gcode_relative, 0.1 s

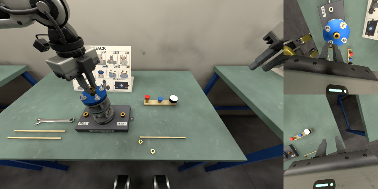R 401 -390 1124, 25 -5 -97, -20 -98 0, 29. L 367 178 1061, 0 1 -100, 91 -42 0, 16. Base. Head 0 46. Camera 121 0 1282, 70 0 -72, 0 -100 0

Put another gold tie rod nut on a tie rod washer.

T2 G91 G1 X-0.3 Y-1.6 Z-3.9 A0.2 B0.0 C0.8 S13.0
